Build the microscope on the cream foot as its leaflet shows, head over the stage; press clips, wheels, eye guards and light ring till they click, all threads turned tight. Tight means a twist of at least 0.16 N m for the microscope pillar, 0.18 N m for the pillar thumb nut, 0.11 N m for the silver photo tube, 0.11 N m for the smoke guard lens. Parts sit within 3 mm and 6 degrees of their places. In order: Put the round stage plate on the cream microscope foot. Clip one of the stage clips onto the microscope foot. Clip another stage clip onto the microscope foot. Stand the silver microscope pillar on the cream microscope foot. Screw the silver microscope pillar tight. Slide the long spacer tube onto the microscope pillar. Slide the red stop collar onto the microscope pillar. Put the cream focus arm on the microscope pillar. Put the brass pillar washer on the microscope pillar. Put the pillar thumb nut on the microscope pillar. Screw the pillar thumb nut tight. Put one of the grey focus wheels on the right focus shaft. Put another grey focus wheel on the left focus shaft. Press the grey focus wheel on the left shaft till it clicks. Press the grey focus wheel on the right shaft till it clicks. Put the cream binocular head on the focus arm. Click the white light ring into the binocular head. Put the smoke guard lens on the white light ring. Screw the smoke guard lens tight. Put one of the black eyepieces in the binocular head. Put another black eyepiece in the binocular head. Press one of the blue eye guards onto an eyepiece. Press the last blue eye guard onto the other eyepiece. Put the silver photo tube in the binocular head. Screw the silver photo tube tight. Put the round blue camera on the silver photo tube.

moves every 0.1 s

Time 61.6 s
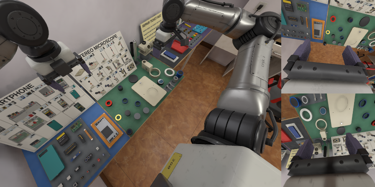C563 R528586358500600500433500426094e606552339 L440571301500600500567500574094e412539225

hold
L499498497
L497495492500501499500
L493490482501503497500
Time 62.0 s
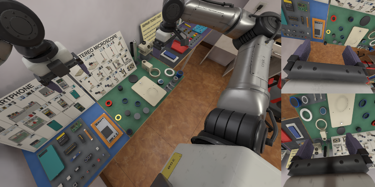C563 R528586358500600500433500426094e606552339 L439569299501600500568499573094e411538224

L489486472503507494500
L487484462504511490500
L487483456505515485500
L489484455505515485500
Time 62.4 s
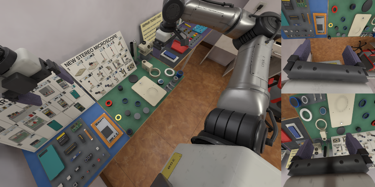C563 R528586358500600500433500426094e606552339 L434563283517598505578483560094e401541209

L491485457504513487500e481508459
L494489466502509492500e488504469
L496492477500504496500
L498495488
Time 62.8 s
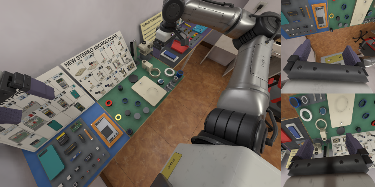C563 R528586358500600500433500426094e606552339 L432558270527596506582474552094e395544196

hold
hold
L500500500500501500500
hold
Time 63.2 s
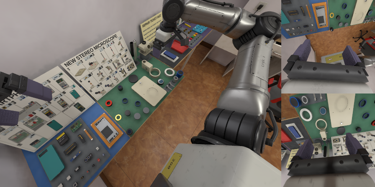C563 R528586358500600500433500426094e606552339 L431558270527596506582474551094e395543195

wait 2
R500499500
R500496500e500496500 L500497500e500497500
R500492500e500491500 L500492500e500492500
R500488500e500487500 L500487501e500487500
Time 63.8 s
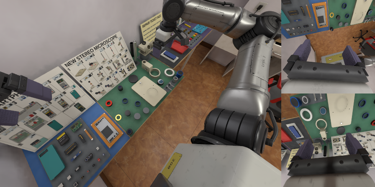C563 R528585358500600500433500426094e606551339 L431557270527596506582474551094e395543195

R500485500e500484500 L500485501e500484500
R500481500e500481500 L500481500e500481500
R500477500e500479500 L500477500e500479500
R500474500e499478500 L500474500e501477501
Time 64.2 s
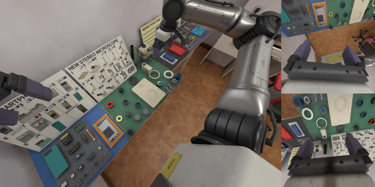C563 R533583356500600500432500426094e612550337 L436555268527596505582474551094e400541194

R500477500e499479500 L500477500e501478500
R500480500e500481500 L500480500e500480500
R500479500e500480500 L500480500e500480500
R500480500e500480500 L500480500e500480500
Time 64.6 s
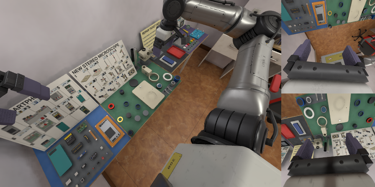C562 R526583358500600500432500427094e605550339 L429555271527596505582474550094e393540197

R500481500e500480500 L500481500e500481500
R500481500e500481500 L500480500e500481500
R500481500e500481500 L500481500e500482500
R500482500e500482500 L500482500e500482500
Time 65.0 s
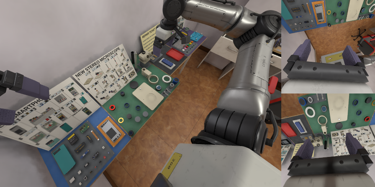C563 R534582357500600500433500426094e613549339 L438554269527596506582474551094e403540194

R500483500e500482500 L500484500e499483500
R500480500e500480500 L500480500e500480500
R500479500e500480500 L500479500e500479500
R500479500e500480500 L500479500e500479500
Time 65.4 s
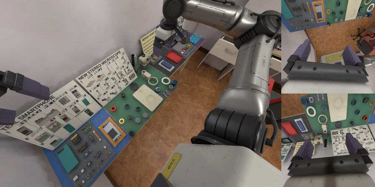C563 R526585356500600500433500426094e604553337 L429557268527596506582474551094e393544194

R500480500e500479500 L500480500e500480500
R500480500e500479500 L500480500e500480500
R500479500e500480500 L500479500e500479500
R500480500e500480500 L500479500e500479500
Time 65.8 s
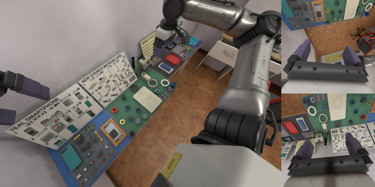C562 R527582358500600500433500426094e605550339 L430554270527596505582474551094e394541196

R500480500e500480500 L500480500e500480500
R500480500e500480500 L500480500e500480500
R500479500e500480500 L500480500e500480500
R500480500e500480500 L500480500e500480500
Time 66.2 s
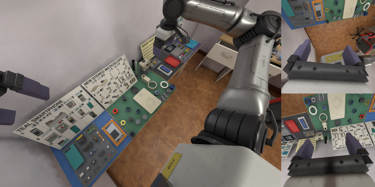C563 R531580354500600500432500426094e610548335 L434553267527596505582474550094e398539193

R500480500e500480500 L500481500e500480500
R500481500e500480500 L500481500e500480500
R500481500e500480500 L500481500e500481500
R500480500e500480500 L500480500e500481500
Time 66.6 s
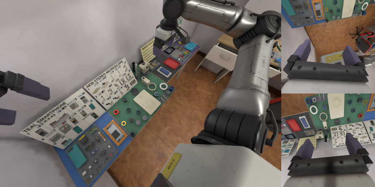C563 R526580355500600500433500426094e604547336 L430552267527596506582474551094e394537193

R500481500e500481500 L500481500e500481500
R500481500e500481500 L500480500e500480500
R500481500e500480500 L500481500e500480500
R500481500e500480500 L500481500e500480500
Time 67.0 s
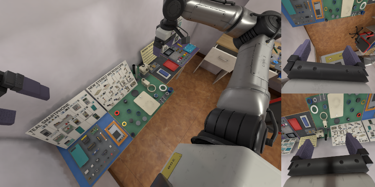C563 R531581358500600500433500425094e609549340 L435554269527596506582474552094e400540194

R500481500e500480500 L500481500e500481500
R500481500e500481500 L500481500e500481500
R500480500e500481500 L500481500e500481500
R500481500e500481500 L500481500e500481500
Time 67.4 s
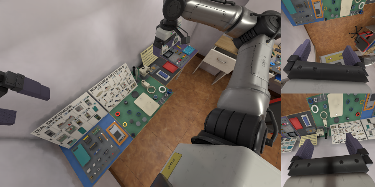C564 R528581356500600500432500426094e607549337 L431554269527596505582474550094e395540194

R500481500e500481500 L500481500e500481500
R500484500e500482500 L500483500e499482500
R500487500e501483500 L500487500e499484499
R500492500e501488500 L500492500e499489499
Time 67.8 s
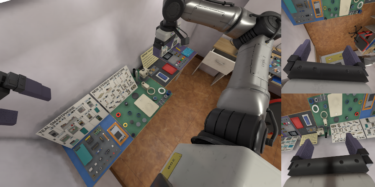C563 R530584354500600500432500427094e608551335 L433556267527596505582474550094e396542193

R500495500 L500496500
hold
R500499500
hold
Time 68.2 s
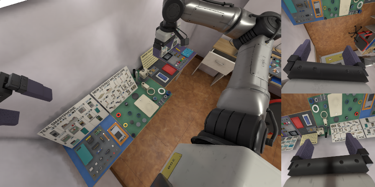C563 R531584356500600500431500427094e609551336 L433556271527596505583474550094e395542196

hold
B501500500
B509500499
B523500498
B539500497
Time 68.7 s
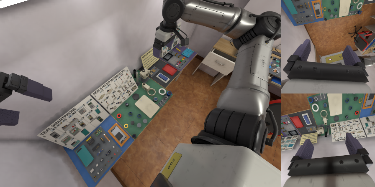C563 R527586361500600500433500426094e607553341 L430559273527596505582474551094e395544197

B552500497
B560500496
B562501495
B559501495
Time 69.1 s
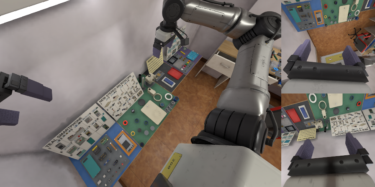C563 R522588358500600500432500426094e602554337 L425560271527596505582474551094e391546193

B551500496
B539500497
B524501498
hold
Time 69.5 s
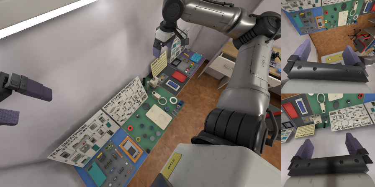C562 R530586358500600500432500427094e609553338 L433558272527596505583474550094e396544197

hold
hold
hold
hold
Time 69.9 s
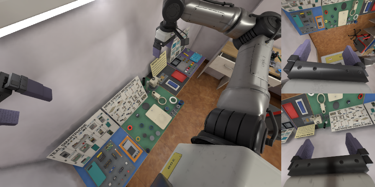C563 R531586358500600500432500427094e609552338 L433558271527596505583474550094e396544197

hold
R499508502501499500500
R496519504503498499500
R491535507506495498500
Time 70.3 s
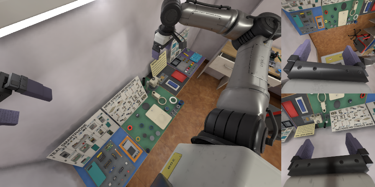C563 R530591359501600503433503426094e609553338 L433558271527596505583474550094e396544197

R485547510509490497500
R479555510511483496500
R476559507512478496500e476511513
R475561504510476497500e475514513
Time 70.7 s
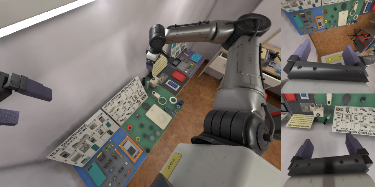C563 R521614363504598519454518413094e601555343 L433558272527596505583474550094e396544197

R476562501507477498500
R477562499505482499500e471518512
R479564496502488500500e472523511
R482565492498495502500e472525509
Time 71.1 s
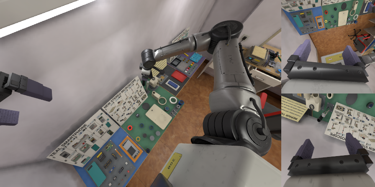C563 R512640362501597524475523406094e589563348 L433558271527596505583474550094e396544197

R485565490496502503500e471523508
R488566489495508504500e471526506 Le500499500
R491566487494512504500e471528504
R495566485493514504500
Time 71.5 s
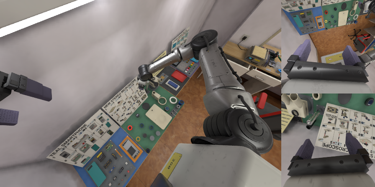C563 R508667357499599516463515408094e577573350 L433558272527596505583474550094e396543197

R497565484493515503500
R500566483493516503500
R503566482493515502500e480538494
R507565480494513501500e482538492
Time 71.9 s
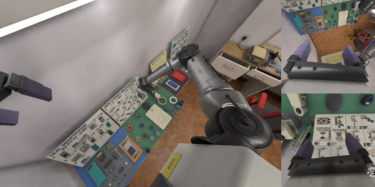C563 R508691351498600508446505416094e568589349 L433558272527596505583474550094e396543197

R509564479495511500500e483539489
R513564478496509500500e486541487
R515561478497507499500e487541484
R515556480498504499500e489538483
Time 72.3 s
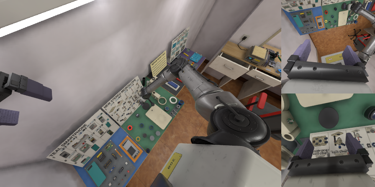C563 R513720341500600501435501424094e561605344 L433558272527596505583474550094e396544197

R513548482498503499500e490533483
R509534489e493523487
R505519495e496513492
R501507499
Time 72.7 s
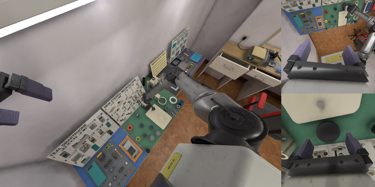C563 R516733336500600500433500425094e558616338 L433558272527596505583474550094e396544197

R500502500
hold
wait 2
R500505500
R500510500
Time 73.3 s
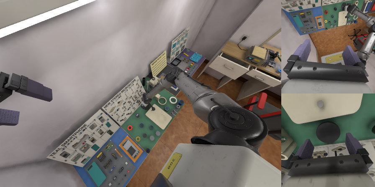C563 R516734337500600500434500425094e557617338 L433558272527596505583474550094e396544197

R500517499
R499520500
R500518500
R500512500
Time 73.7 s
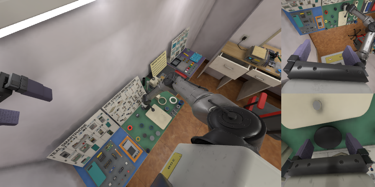C563 R516741336500600500433500425094e555623334 L433558271527596505583474550094e396544197

R501506500
hold
hold
R500500500500500500472
hold
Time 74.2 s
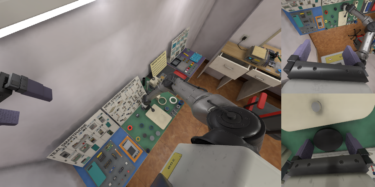C563 R516743336500600500433500425094e554624333 L433558272527596505583474550094e396544197

hold
hold
hold
hold
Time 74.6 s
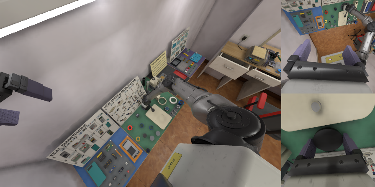C563 R516743336500600500433500425079e554624333 L433558271527596505583474550094e396544197

hold
hold
R501494500
R504485499500501501500
R511471497500504504500e524475519
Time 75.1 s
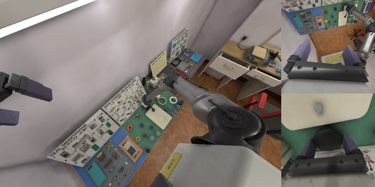C563 R517739336499600500433499426078e556622335 L433558271527596505583474550094e396544197

R519461492499507508500
R528459482496510515500
R535464472494512522500
R540475465492516522500
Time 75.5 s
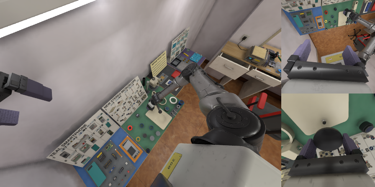C563 R529723327476597497425479437078e581611340 L433558271527596505583474550094e396544197

R542484463491520517500
R540495465492526504500e552502478
R539503468493532491500
R532510471495535482500
